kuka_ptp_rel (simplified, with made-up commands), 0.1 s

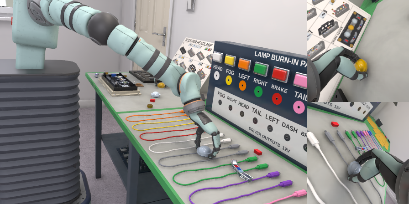R joints 49 77 -75 52 78 -51 97, 461 -708 15, 0 0 -100, 27 -96 0, 41, tips 12 11 105, 18 65 105, 3 65 105. L joints 77 23 -82 55 73 -42 42, 634 15 14, 0 0 -100, -87 49 0, 40, tips 13 -14 105, 18 -65 105, 3 -66 105. Torso joints 245. Base. Camera 34 -1283 381, 38 87 -31, 92 -37 7

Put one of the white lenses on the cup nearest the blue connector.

R: PTP_REL {A1 0.24, A2 0.86, A3 0.18, A4 1.00, A5 0.24, A6 -0.64, A7 0.15}
R: GRIP(24.3)
R: SET_thumb({thumb_x 0.1, thumb_y 1.2, thumb_z -1.1})
R: SET_middle({middle_x 0.0, middle_y -1.3, middle_z -0.4})
L: PTP_REL {A1 0.41, A2 0.78, A3 0.17, A4 1.45, A5 -0.04, A6 -0.89, A7 0.98}
L: GRIP(24.5)
L: SET_thumb({thumb_x 0.1, thumb_y 2.4, thumb_z 0.0})
L: SET_index({index_x 0.7, index_y -1.8, index_z 0.0})
